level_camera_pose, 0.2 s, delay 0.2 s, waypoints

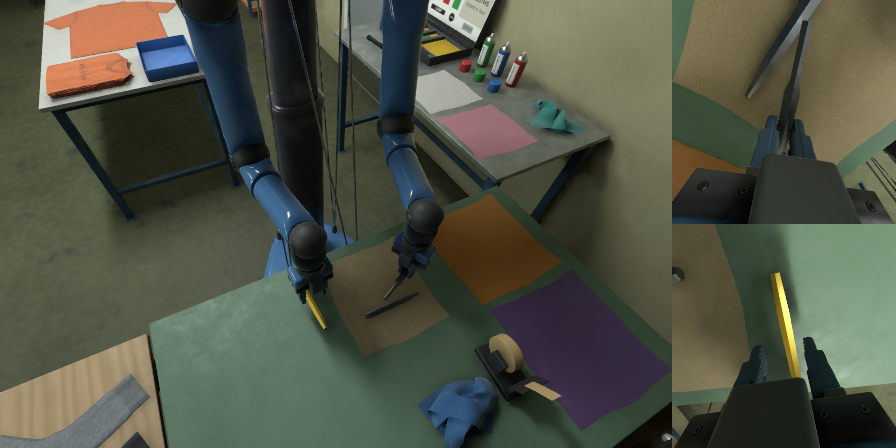R -47 792 414, 0 100 0, -88 0 -48, 45. L 203 798 486, 0 100 0, -78 0 62, 17. Base. Camera 1007, 1 78 63, 100 -2 0
R488698354500600500412500452045 L551699372500600500422500562017 B500500500

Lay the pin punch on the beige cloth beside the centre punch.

R488698354500600500412500453045 L546699367500600500440500580000 B500499500
